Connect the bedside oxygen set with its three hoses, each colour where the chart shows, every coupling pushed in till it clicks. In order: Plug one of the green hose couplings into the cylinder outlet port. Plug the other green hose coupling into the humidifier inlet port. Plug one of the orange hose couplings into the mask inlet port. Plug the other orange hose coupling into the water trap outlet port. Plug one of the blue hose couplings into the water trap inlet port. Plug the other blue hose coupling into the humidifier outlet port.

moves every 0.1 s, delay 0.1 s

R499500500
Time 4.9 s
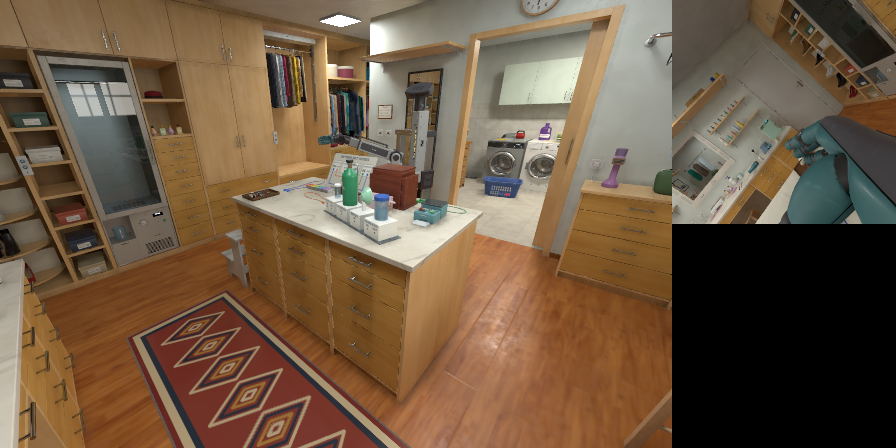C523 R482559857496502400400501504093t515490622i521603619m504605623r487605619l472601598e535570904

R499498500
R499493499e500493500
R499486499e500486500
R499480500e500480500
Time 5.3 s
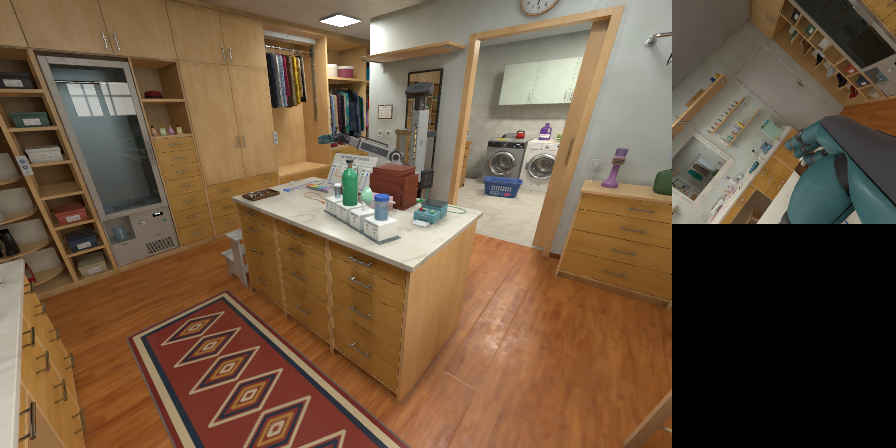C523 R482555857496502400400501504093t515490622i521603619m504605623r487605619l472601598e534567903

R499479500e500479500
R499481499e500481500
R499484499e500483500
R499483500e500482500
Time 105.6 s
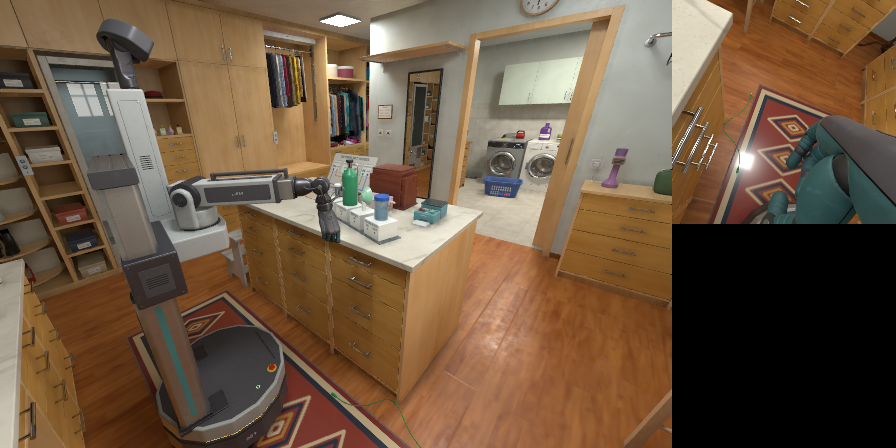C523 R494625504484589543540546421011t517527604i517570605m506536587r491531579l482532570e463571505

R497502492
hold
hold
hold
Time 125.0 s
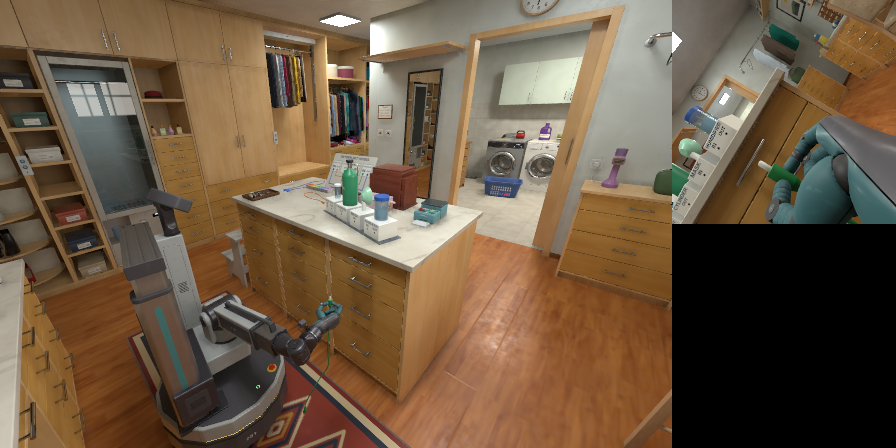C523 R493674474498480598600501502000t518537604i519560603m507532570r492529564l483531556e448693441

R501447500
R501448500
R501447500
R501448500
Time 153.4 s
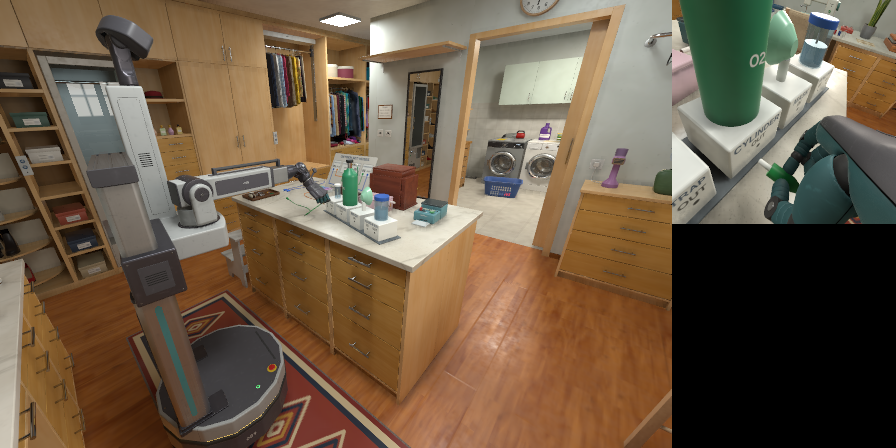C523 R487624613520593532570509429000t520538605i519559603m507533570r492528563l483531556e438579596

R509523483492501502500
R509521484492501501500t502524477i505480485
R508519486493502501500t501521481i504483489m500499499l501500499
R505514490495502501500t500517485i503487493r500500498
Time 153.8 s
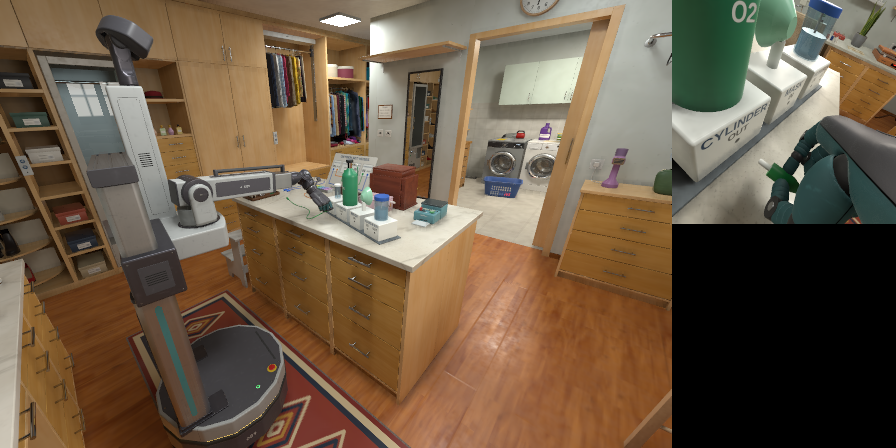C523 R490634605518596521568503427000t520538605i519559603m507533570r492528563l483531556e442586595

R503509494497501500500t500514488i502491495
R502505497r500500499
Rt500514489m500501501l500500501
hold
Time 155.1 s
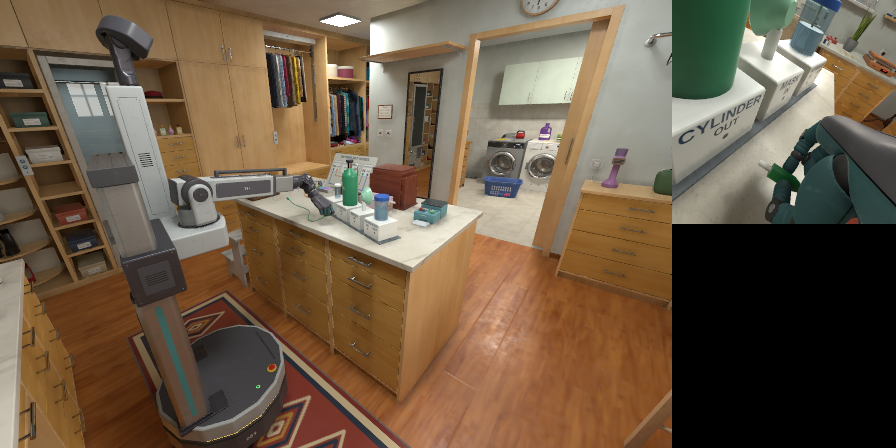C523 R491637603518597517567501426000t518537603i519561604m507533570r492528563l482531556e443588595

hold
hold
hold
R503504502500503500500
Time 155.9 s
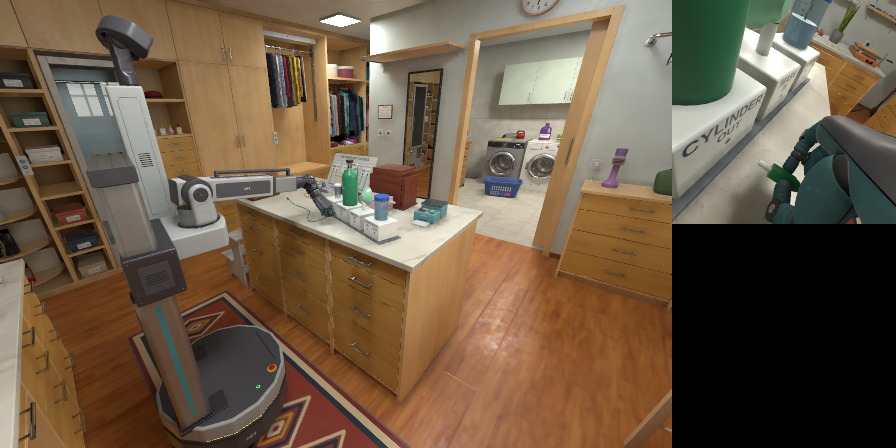C523 R494639605520597514556501417000t518537603i519561604m507533570r492528563l482531556e448590602

R508506505499507501500t502518486i503483489
R505504503499504500500t502518487i502484490l501500501
Rt502514490i501488493m500500499
Ri501489494
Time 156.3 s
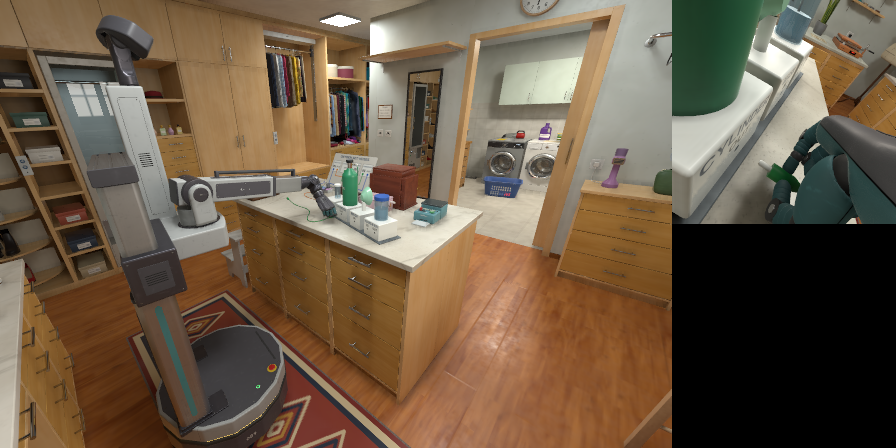C523 R496641606520597511550500413000t518537604i520560604m507533570r492528563l483531556e452592606

Rt501514490
hold
R501501500
R505501501500500501500
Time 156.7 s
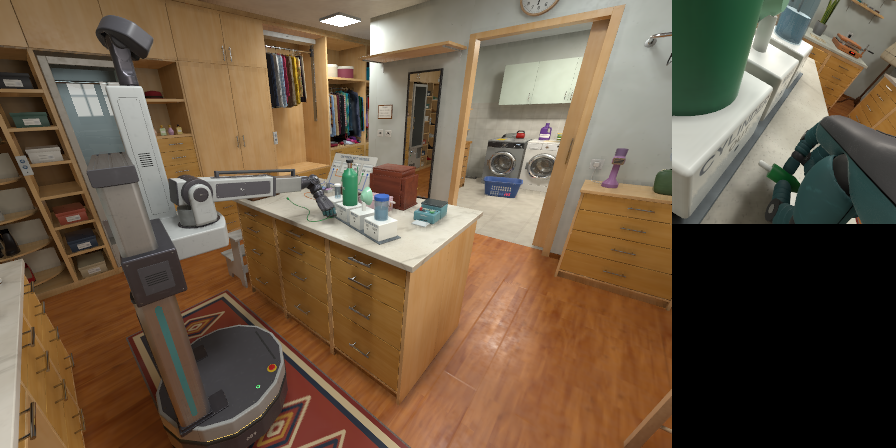C523 R496641606520597511550500413000t518537604i519560604m507532569r492528563l483531556e452592606

R509501503500499502500
R510501505500499502500
R509501505
R508501504500500501500
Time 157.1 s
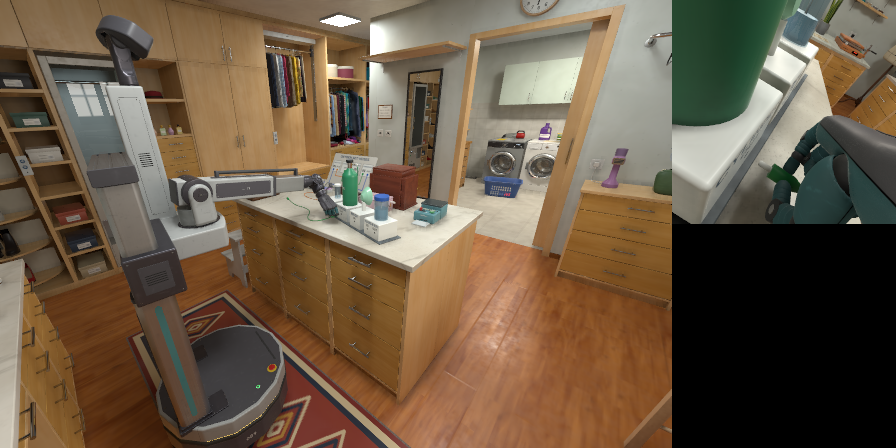C523 R500640608518598511550501414000t518537604i519560604m507532569r492528563l483531556e456591608

R507501503
R505502502
R504502502
R504501502
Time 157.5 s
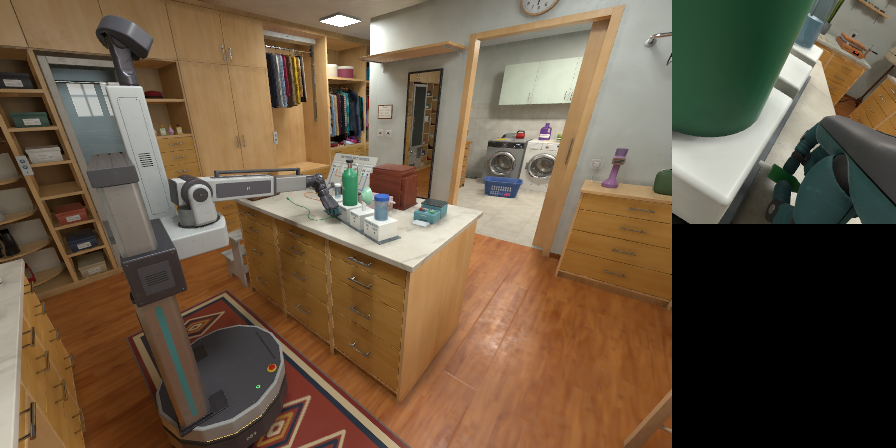C523 R502640609517598511550501414000t518537604i519560604m507532569r492528563l483531556e458591609

R504501501
R504501501
R504500501
R503500501t503516488i503487492m500500501
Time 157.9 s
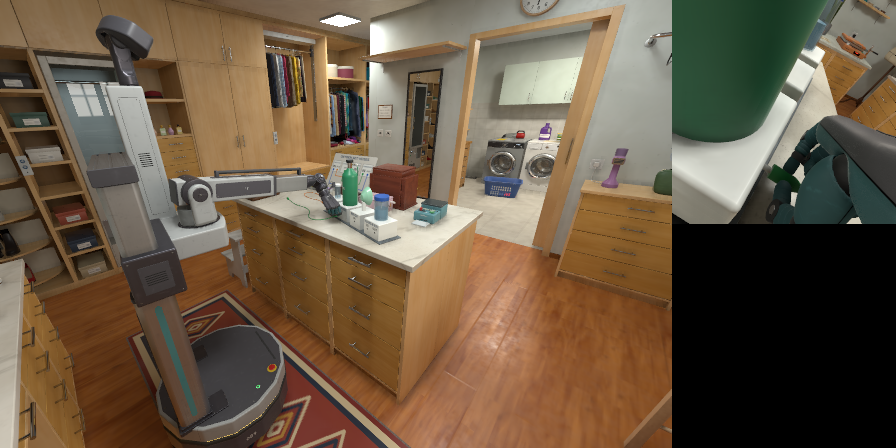C523 R503640610517598511551501414000t517537604i519560604m507532569r492528563l483531556e459591609

Rt503519486i503484490
Rt504521484i504482488
Rt504523481i505480485
Rt504525478i504478483
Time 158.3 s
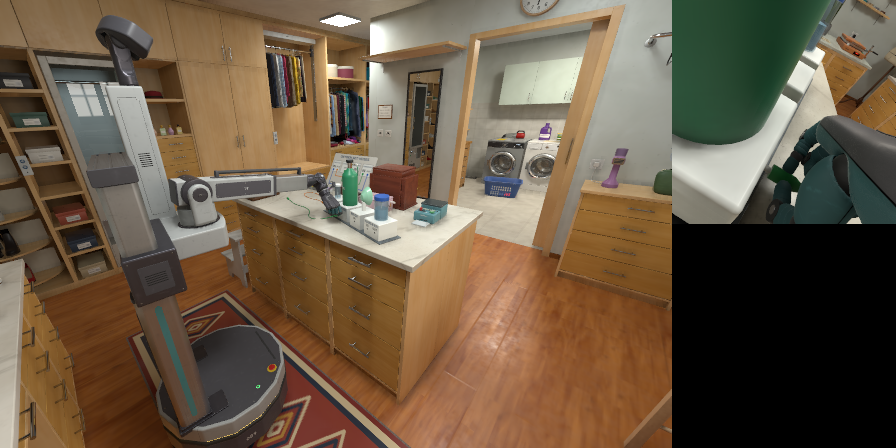C523 R503640610517598511551501414000t518537604i519559604m507532570r492528563l483531556e460591609

R503501502t504527477i505478483
R505501503
R506502504t505526476
R505502505
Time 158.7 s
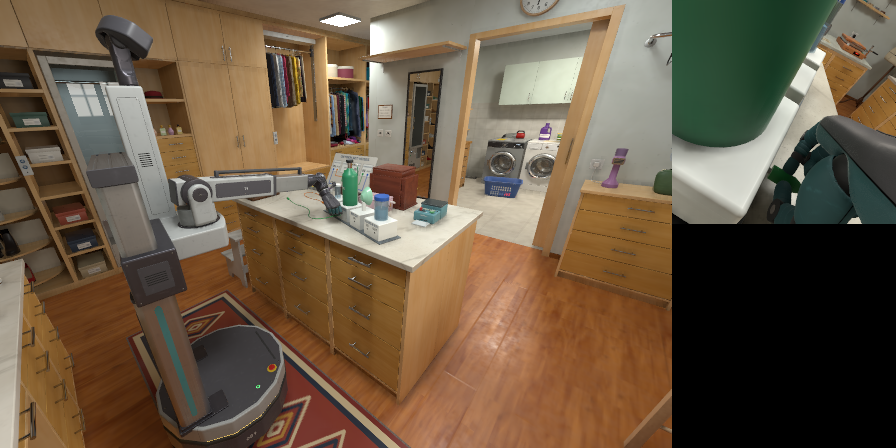C523 R504640610517598511550501414000t517537604i519559603m507532570r492528563l483531556e461591610

R504502504
R505503504
R506503504
hold
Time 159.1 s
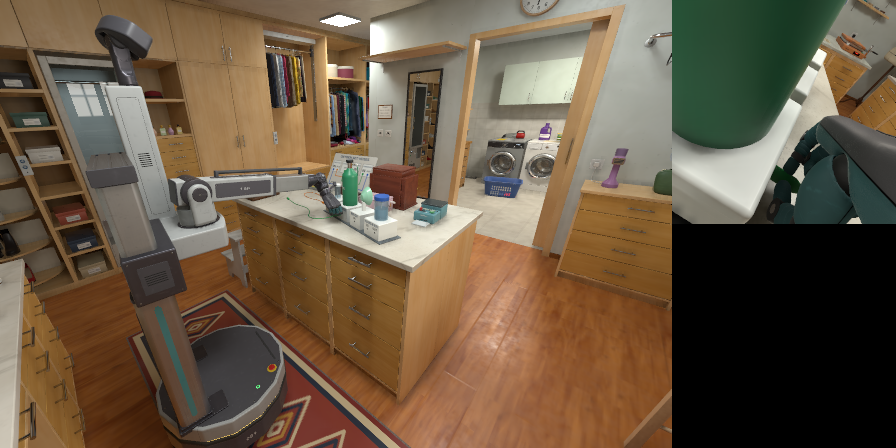C523 R505640611517598511550501413000t517538604i519559603m507532570r492528563l483531556e461591611

hold
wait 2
R505502503
R506502503
R507503504
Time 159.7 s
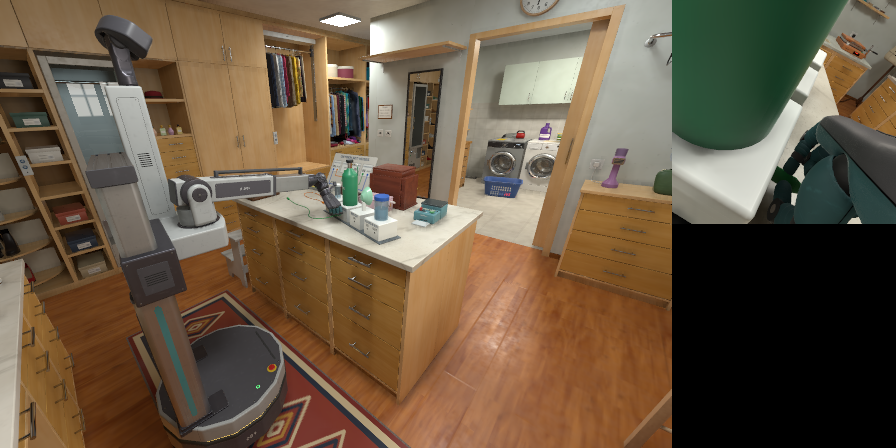C523 R505640611518598511550501413000t517538604i519559603m507532570r492528563l483531556e461591611

R507503505t505525478i506478481
R506502504
hold
hold
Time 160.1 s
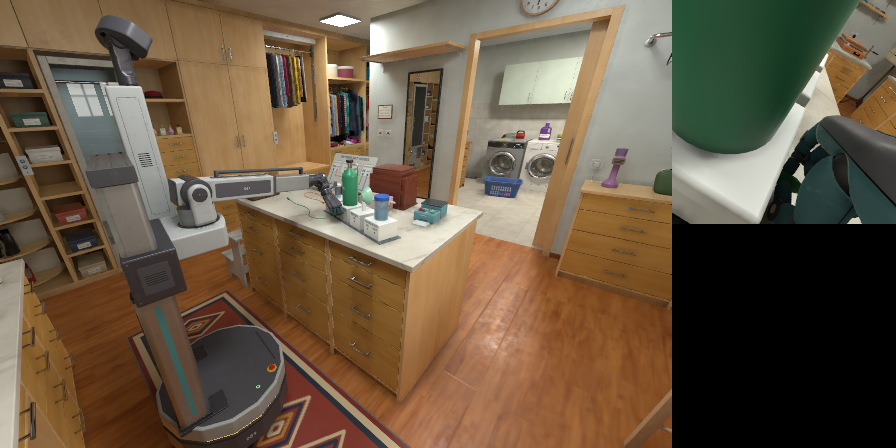C523 R506640611517598511550501413000t517538604i519559603m507532570r492528563l483531556e462591611

hold
hold
hold
hold
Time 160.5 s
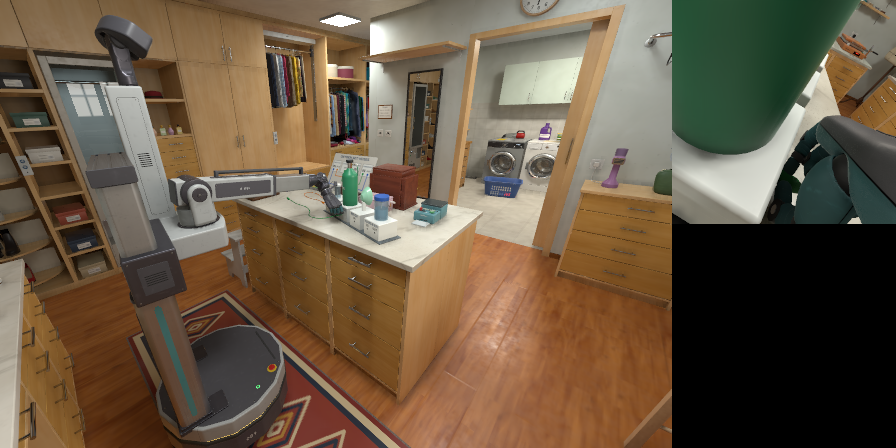C523 R506640611518598511550501413000t517538604i519559603m507532570r492528563l483531556e462591611

R504502502
R503502501
R501501500
R499501498
hold
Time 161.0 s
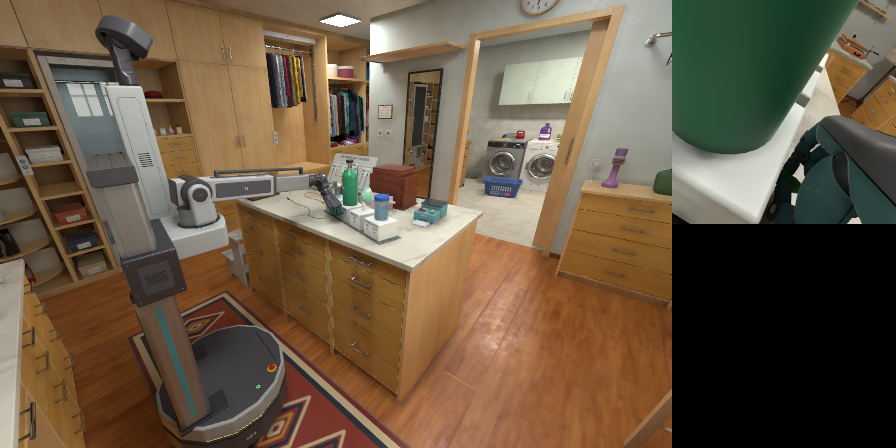C523 R506640611518598512550501414000t518537605i519559603m507532570r492528563l483531556e461591611

hold
hold
Rt501515490i502488492r500501500
R501501500t499500500i500501500r501500500
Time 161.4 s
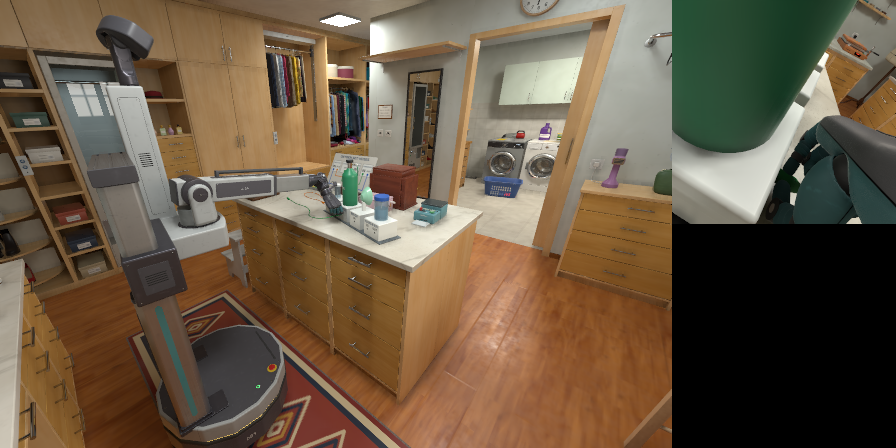C523 R505640611517598511551501414000t518537605i520559603m507532570r492528563l483531556e461591611

Rt500499500r500500499
Rr500500499
Rt500499499i499500500r499500500
Ri499501500
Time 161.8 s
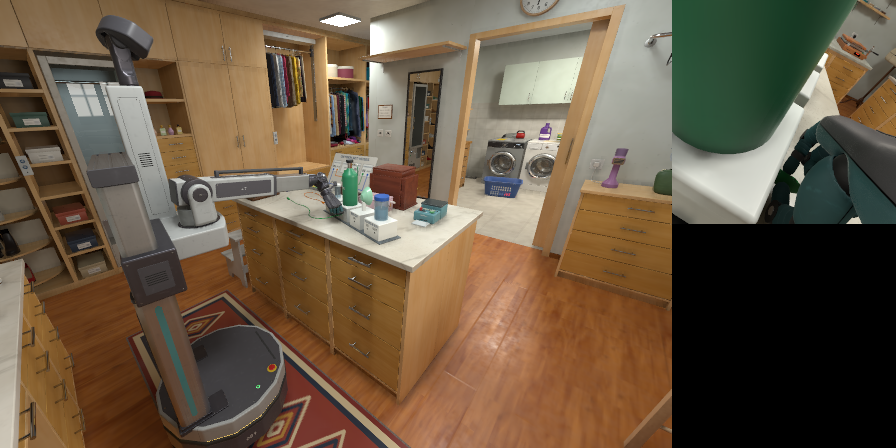C523 R505640611517598511550501414000t518535605i519561603m507532570r493528564l483531556e462590611

Rt500495501i499505501m500500501l500500501
Rt499490501i498509502m500501508r499501507l500500505
Rt499491500i498509502m500501506r499501506l500499507
Rt500496499i500504501m499503511r499502511l500501507
Rm499503509l500501505
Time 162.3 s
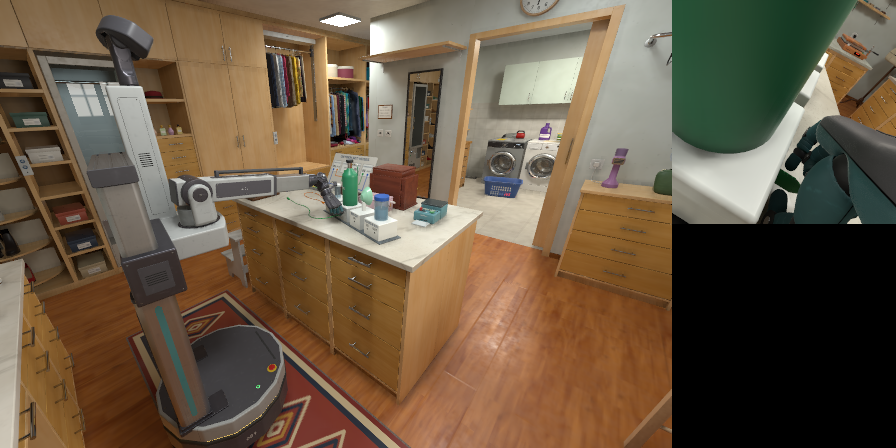C523 R505640611517598511550501414010t517526605i517569605m507533576r492529570l482530561e462591611

Rt500501499i500498500m500501504r500502506
Rm500501503r500501503l500501506
Rm500501503l500501506
R501497499
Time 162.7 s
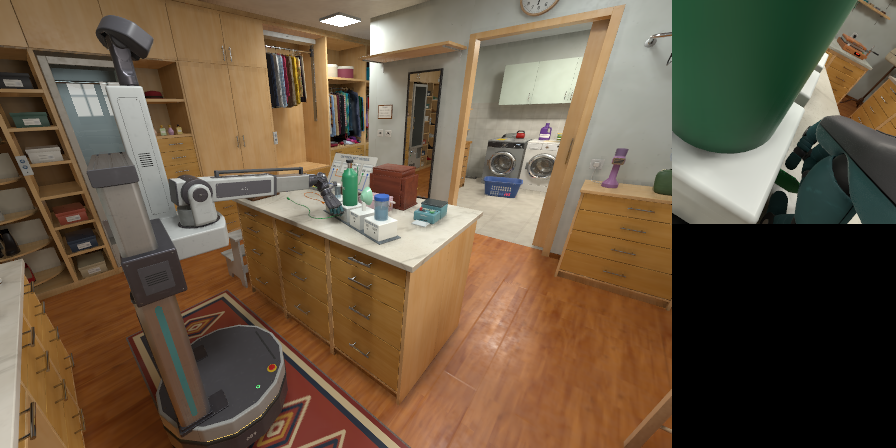C523 R505640611517598511550501414010t517527604i517568605m506535583r491531577l482531567e462591611

R499490498
R494483499500499500500m500501502
R489480503500497499500
R483483510500494498500
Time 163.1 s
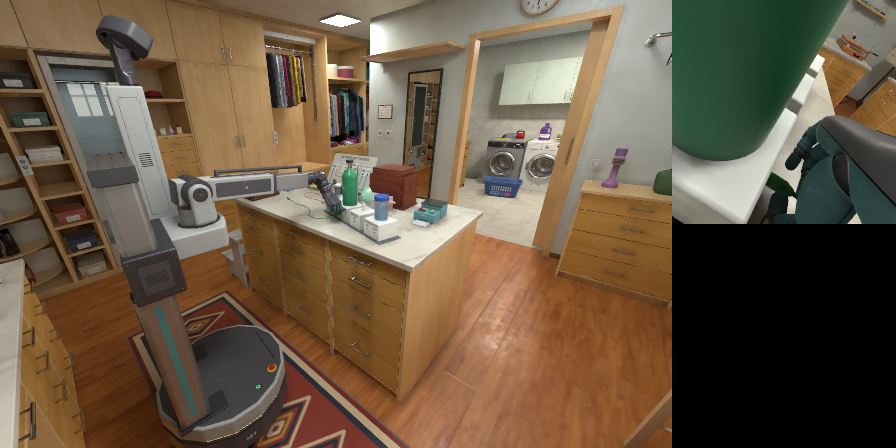C523 R504634611517598512552501414010t517527604i517568605m506536586r491531578l482532570e458585610

R476490517501491498500
R471496523501488497500
R469499525501487497500
R468500527502487497500
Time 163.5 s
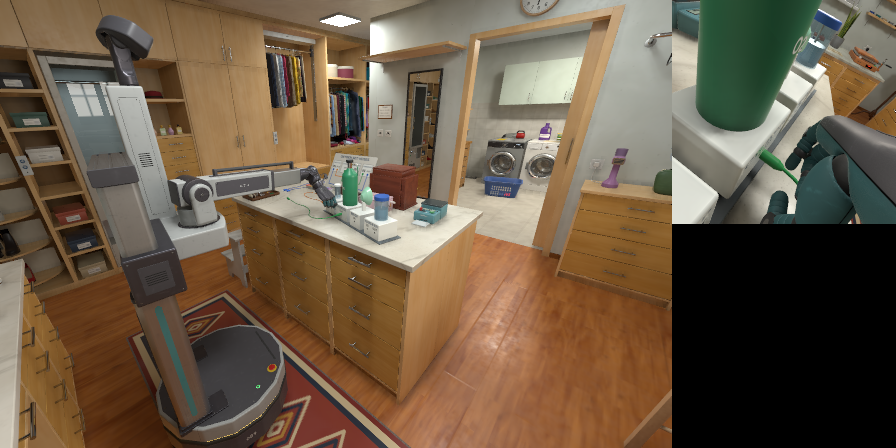C523 R493629620520597515564499423010t517527604i517568605m506537587r491531578l482532570e444583613

R468500528502487498500
R469500528501487498500
R470500529501487498500
R471500530501487498500
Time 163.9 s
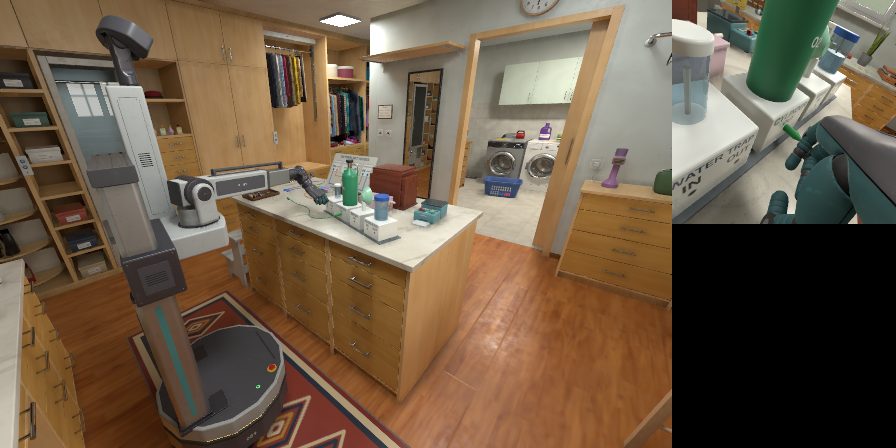C523 R479629633520596520578497437010t517527604i517568605m506537587r491531578l482532570e429583618

R471500531501487499500
R472501532501487499500
R474502533501486499500
R475503533501486499500
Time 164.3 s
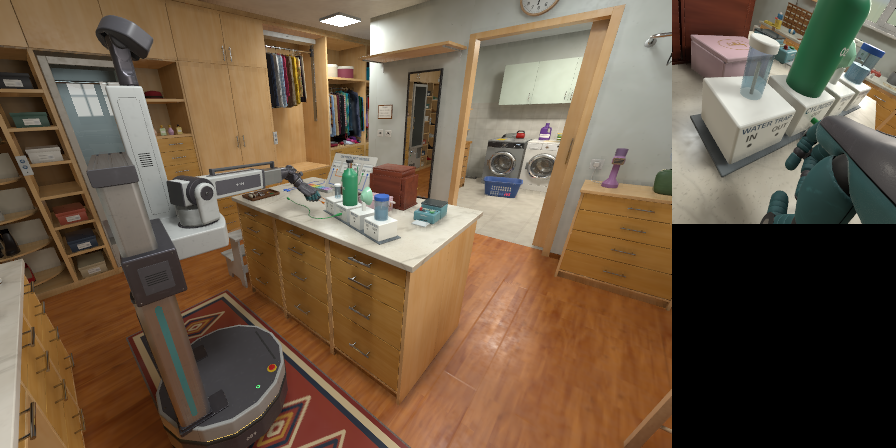C523 R466628647518595524588495453010t517527604i517568605m506537587r491531578l482532570e418584624

R475503533501487499500
R475503534501486499500
R476503534501486500500
R476503534501486500500
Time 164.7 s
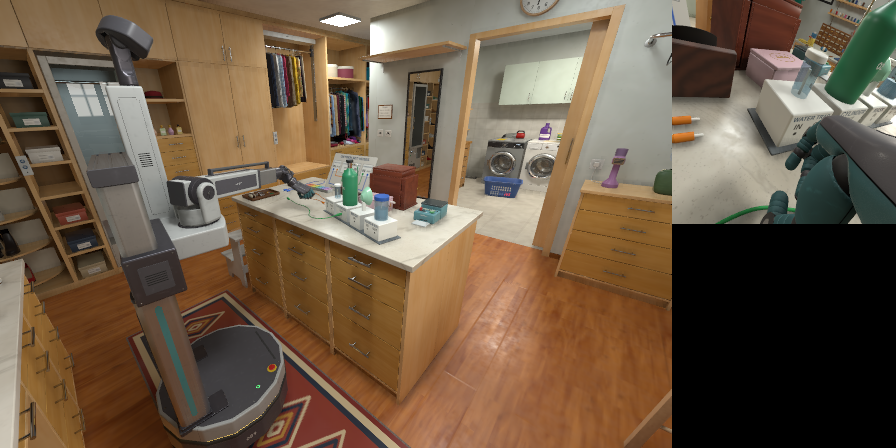C523 R455629663515595528596493473010t517527604i517568605m506537587r491531578l482532570e410585632

R476503534501486500500
R477503534501486500500
R477503534500486501500
R477503534500486501500
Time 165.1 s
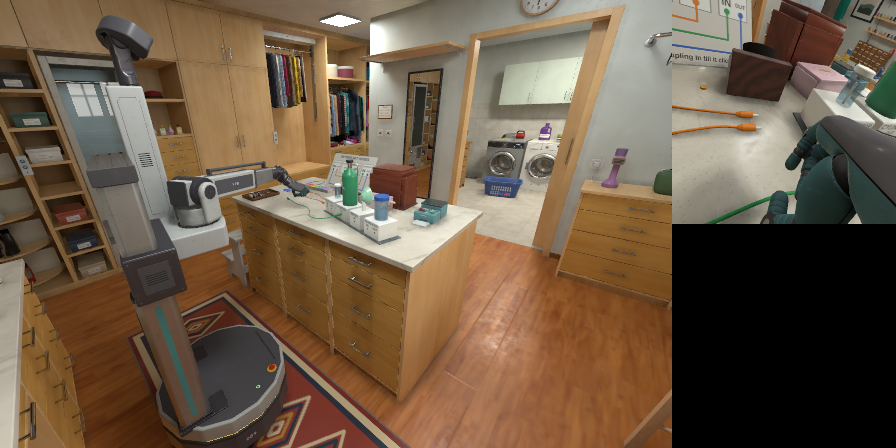C523 R445630679509595531599493493010t517527604i517568605m506537587r491531578l482532570e403585640

R477503534501486501500
R477503534501486502500
R477503534500486502500
R477503533500485502500
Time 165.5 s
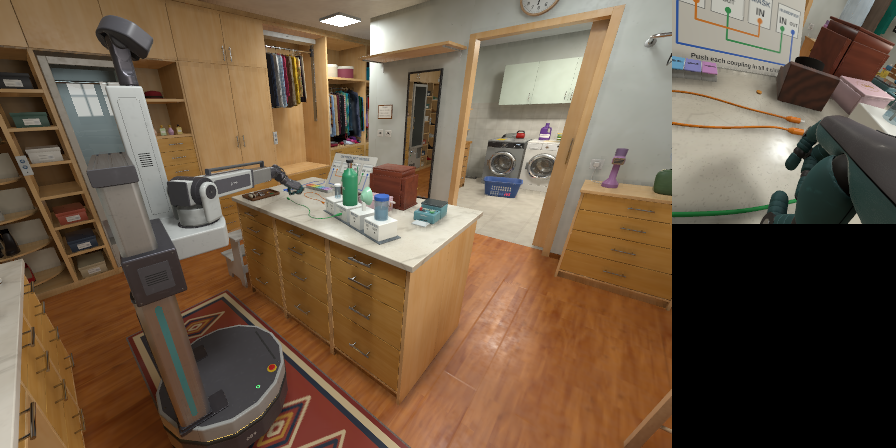C523 R434631695501595531599494514010t517527604i517568605m506537587r491531578l482532570e399586649

R477503533501485503500
R479503532501486504500
R481503529500487503500
R485502523500489502500
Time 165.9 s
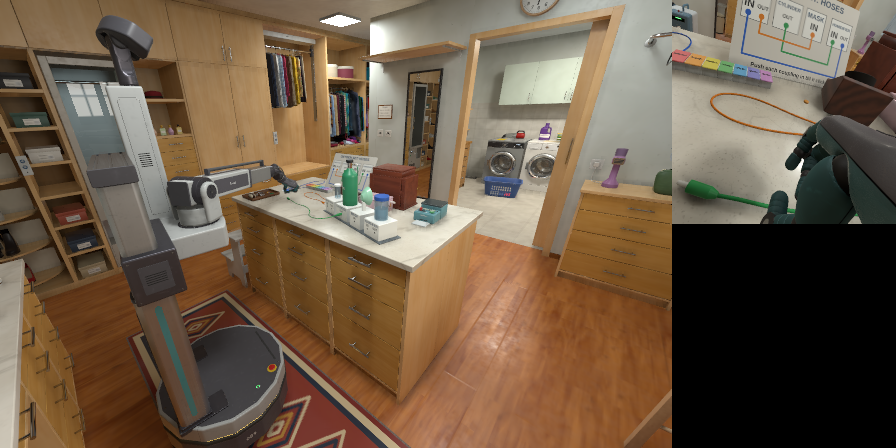C523 R424632710491595530594498535010t517527604i517568605m506537587r491531578l482532570e397586658

R490501515500493502500
R496501507501496502500
R499501502
R501501500
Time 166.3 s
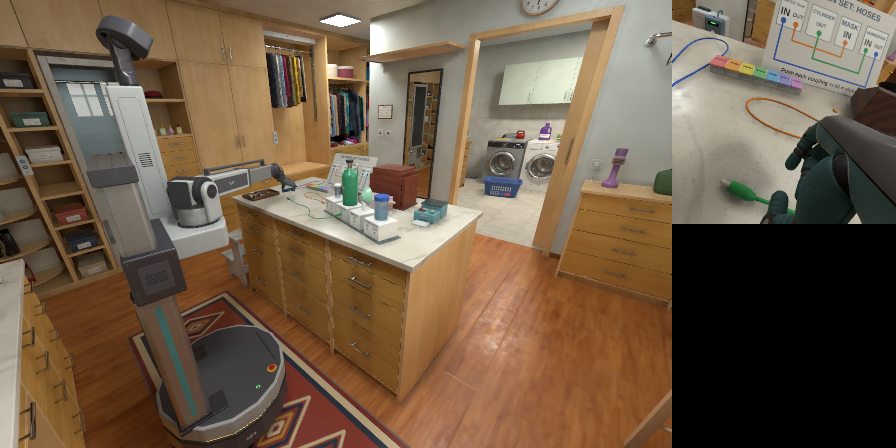C523 R420632715486595529590500544010t517527604i517568605m506537587r491531578l482532570e397586661

hold
hold
R499507504
R497515510
R495522514499500500500
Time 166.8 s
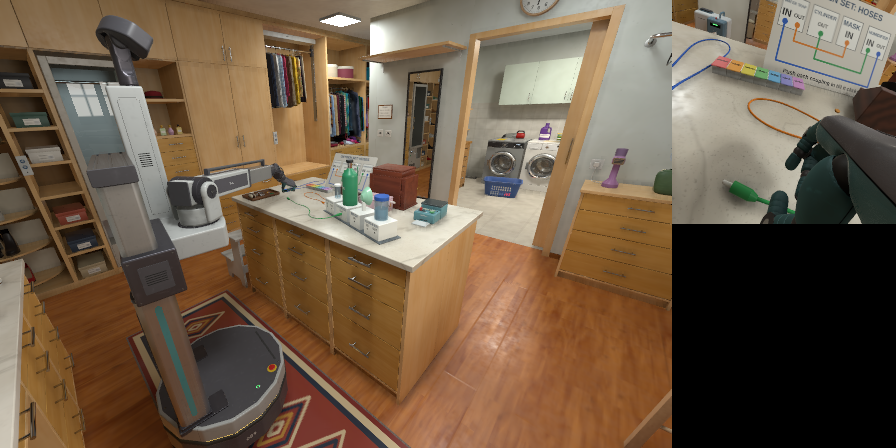C523 R419634717486594530590500544010t517527604i517568605m506537587r491531578l482532570e397589663

R494526515499501500500
R495525513
R497523508
R498519504
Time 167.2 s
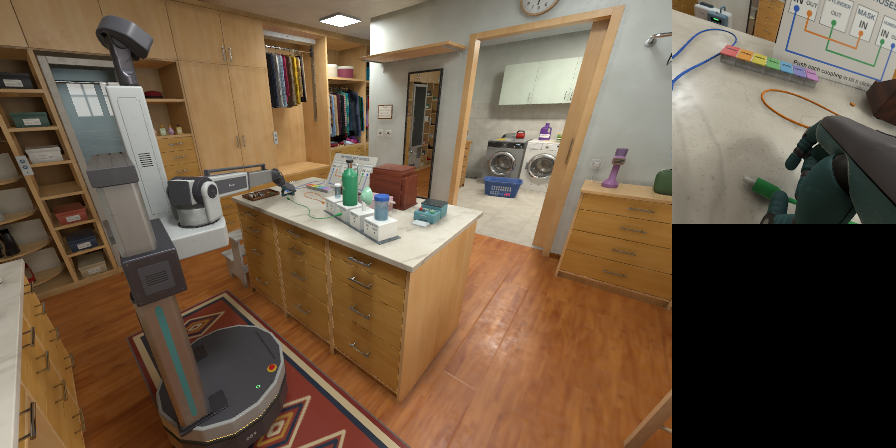C523 R417644723486595529590500543010t517527604i517568605m506537587r491531578l482532570e395597670

R499515502
R500512501
R501509500
R501506500
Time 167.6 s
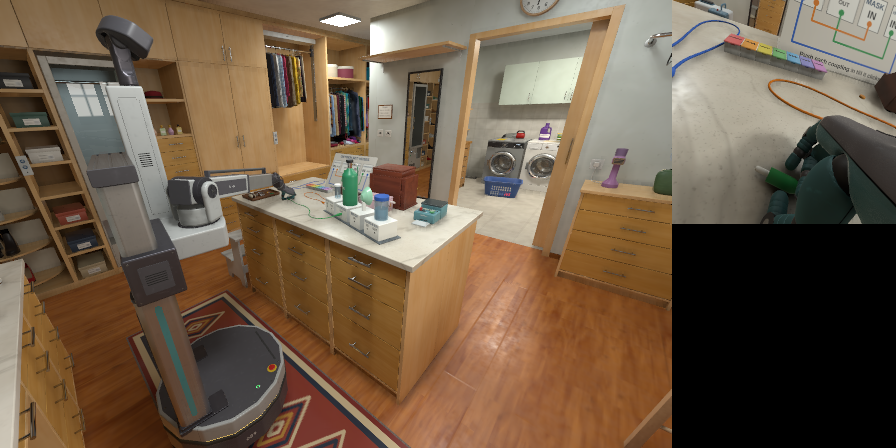C523 R417649724486595529590500543010t517527604i518568605m506537587r491531578l482532570e394601670

Ri500501501
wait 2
R499503499t500503500i500498501
R498502499t500505501i500497501
hold
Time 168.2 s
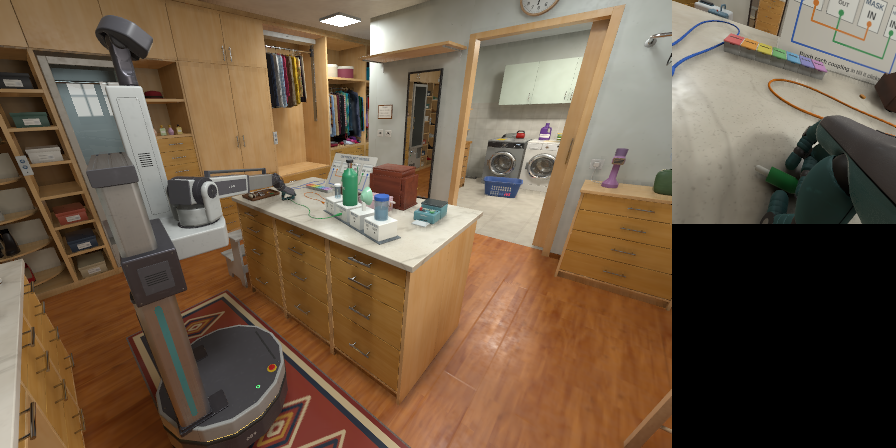C523 R416650724486595529590500543009t518528604i518567604m506537587r491531578l482532570e394601670

Rt500503500i500496500
R501502500t500502500i500496500
Rt500502500i501496500
Rt500502500i501496499
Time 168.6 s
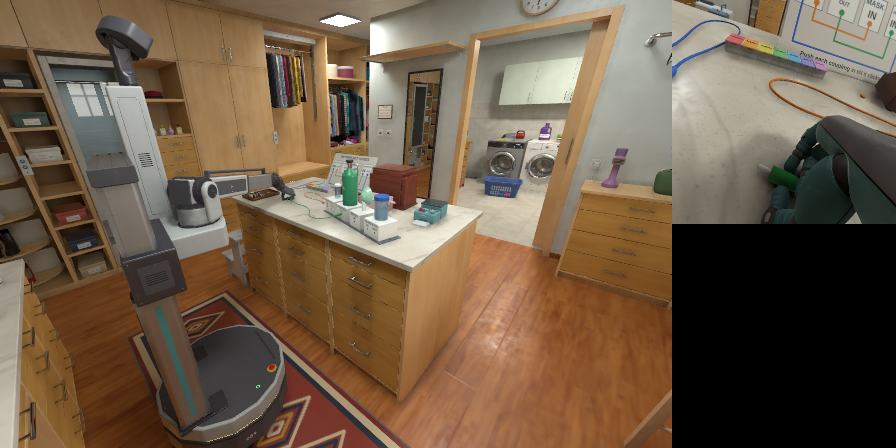C523 R416650724486595529590500543002t518532604i518562604m506537587r491531578l482532570e394601670

R501500499t500503500i501495499
R501493499t500503498i500496498m500499499
R502484499t501514492i502487491m500498496r500499496l501500498
R506475494500502500500t503519488i504483487l501499496
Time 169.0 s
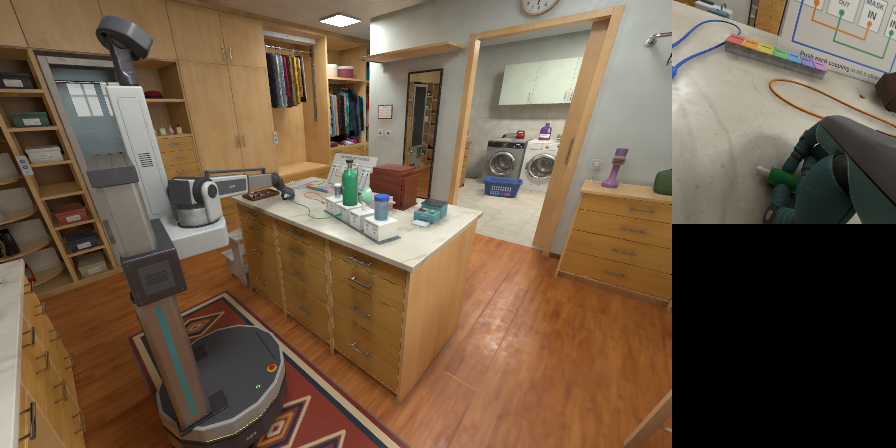C523 R416647724486595529590500543000t518533604i519559604m506536587r491531578l482532570e394598670

R510469487500503499500t502514492i502487491m500498496r500499496l502499496
R515467479501505498500t502513493i500489495m500498496r500499496l502499496
R519468473501507498500t502515492i502489494m500498496r500499496l502500496
R521469470500508498500t502517489i503486491m500499496r500499496l501499496
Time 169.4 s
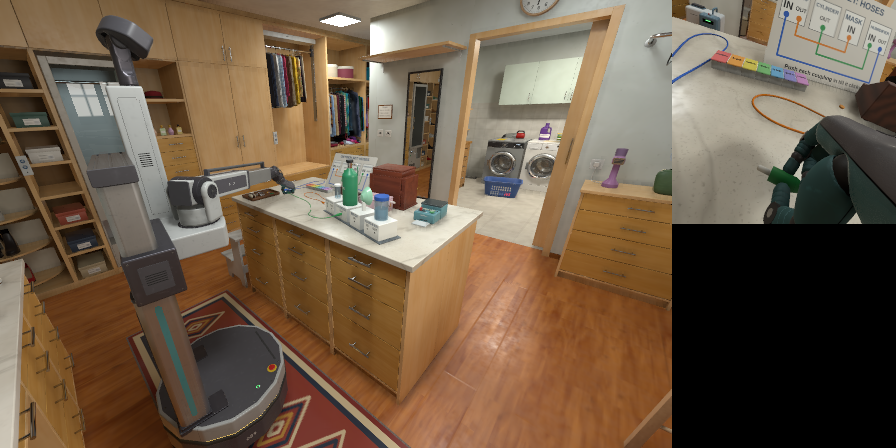C523 R420634717490595531593498538000t518535604i519558603m507534581r492530574l484531565e396586662

R522471469500508497500t502520486i504483488m500499496r500499496l501499496
R522472468500508497500t503522484i505481485m500499496r500499496l500500497
R522473468500508498500t503524482i505479483m500499496r500499496
R523473468500508498500t504526479i506477481m500499496r500499496l500501498
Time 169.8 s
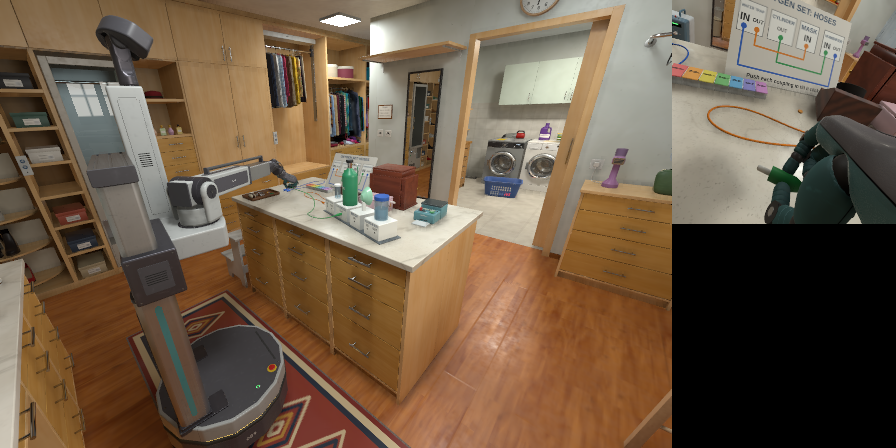C523 R429620703497595532596495526000t518536604i519558603m507532577r492529570l484530560e399576651

R523472468500509498500m500499496r500499496
R522472468500509498500m500500497r500500496l500501498
R523472468500508498500m500500497
R523472468500508498500
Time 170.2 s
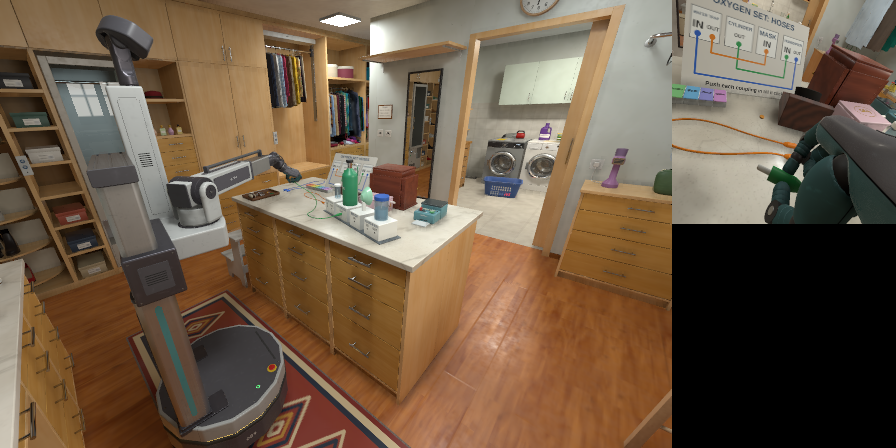C523 R438607688503595532599492514000t518536605i519558603m507532572r492528566l483531557e402566640

R523471468499508498500
R523471468499508498500m500501499r500501498
R523472468499508499500
R523471468500508499500
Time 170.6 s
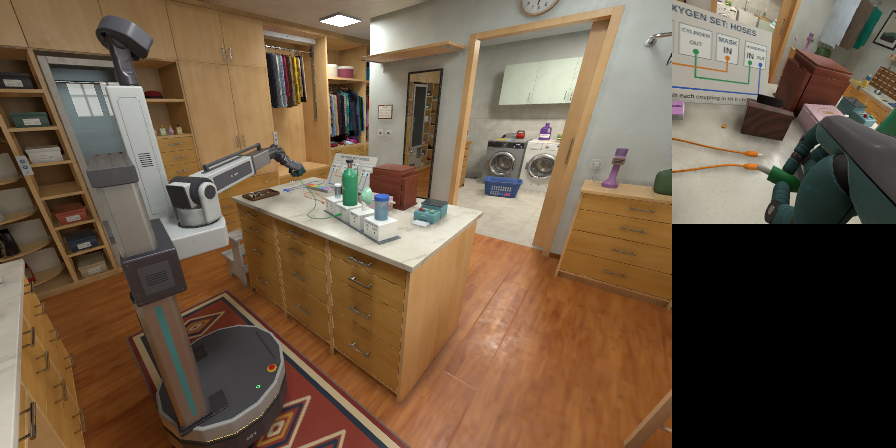C523 R447594674510594531599489502000t518536605i519558603m507532570r492529565l483531556e407555630

R523471469500507499500
R523472469499508499500
R523472468499508499500
R523472467500508499500
